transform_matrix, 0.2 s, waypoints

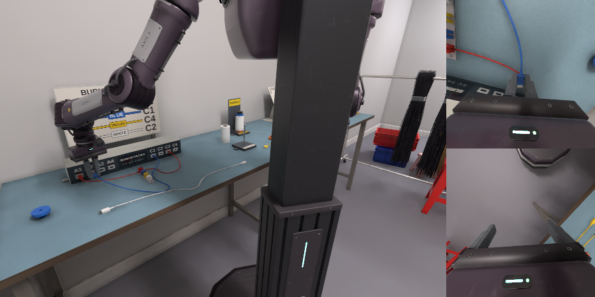R 349 -422 895, 0 0 -100, 42 91 0, 110. L 297 617 834, 0 0 -100, -67 74 0, 15. Base. Camera -533 278 1230, 91 -18 -37, -20 -98 -1
right matrix: -0.909 0.417 -0.003 0.349 0.417 0.909 0.001 -0.422 0.003 0.000 -1.000 0.895; gripper: 0.110
left matrix: -0.744 -0.668 0.000 0.297 -0.668 0.744 -0.003 0.617 0.002 -0.002 -1.000 0.834; gripper: 0.015
base: 0.000 0.000 0.000

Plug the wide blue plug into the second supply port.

right matrix: -0.909 0.417 -0.002 0.349 0.417 0.909 0.001 -0.422 0.003 0.000 -1.000 0.895
left matrix: -0.840 -0.542 -0.003 0.322 -0.542 0.840 -0.003 0.629 0.005 -0.001 -1.000 0.824; gripper: 0.000
